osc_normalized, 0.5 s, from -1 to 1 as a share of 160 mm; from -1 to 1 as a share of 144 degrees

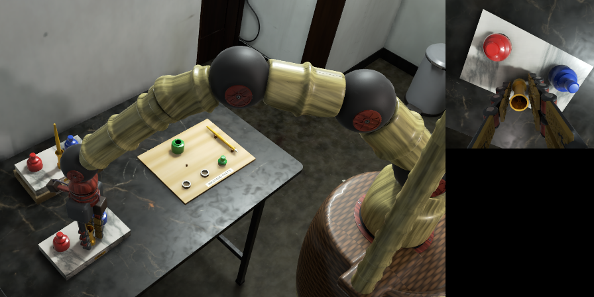R 520 522 801, 0 0 -100, 57 -82 0, 29. Base. Camera -181 818 1899, 49 -50 -71, -63 -77 11

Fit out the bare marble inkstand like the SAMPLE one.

[-0.002, 0.006, 0.002, 0.000, 0.000, 0.000, 0.74, 0.000, 0.000, 0.000]
